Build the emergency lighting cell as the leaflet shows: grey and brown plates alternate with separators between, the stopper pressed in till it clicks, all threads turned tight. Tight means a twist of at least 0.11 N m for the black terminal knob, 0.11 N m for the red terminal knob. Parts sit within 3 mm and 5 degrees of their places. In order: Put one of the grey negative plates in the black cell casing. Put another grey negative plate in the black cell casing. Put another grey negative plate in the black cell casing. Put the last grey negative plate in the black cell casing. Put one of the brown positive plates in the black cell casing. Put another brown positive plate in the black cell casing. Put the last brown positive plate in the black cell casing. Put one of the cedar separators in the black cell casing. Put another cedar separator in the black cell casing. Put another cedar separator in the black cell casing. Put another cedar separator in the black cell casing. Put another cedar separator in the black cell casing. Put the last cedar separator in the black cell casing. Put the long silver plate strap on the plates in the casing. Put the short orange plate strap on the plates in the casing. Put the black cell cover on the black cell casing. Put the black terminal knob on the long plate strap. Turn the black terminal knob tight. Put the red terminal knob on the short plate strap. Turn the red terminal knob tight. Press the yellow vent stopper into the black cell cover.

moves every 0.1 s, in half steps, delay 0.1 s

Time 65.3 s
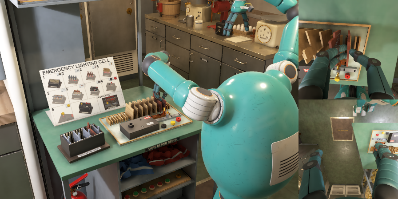C527 R610598635500600500417500444126t500425646i512574647m488574647e674576619 L516693641496600498586504550004t500511645i512490647m488490647e504621571

Lt500499500i500501500m500501500
Lt500493496i500506497m500506497
Lt500485492i500512494m500512494
L500498500t500479488i500516492m500516492
L500492500
L500484500i500516492
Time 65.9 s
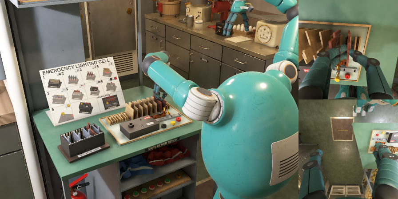C527 R610598635500600500417500445126t500425646i512574647m488574647e674576619 L516693641496600498586504550000t500508645i512492646m488492646e504622571

L500478500
L500476500
L500484500
hold
L501498502
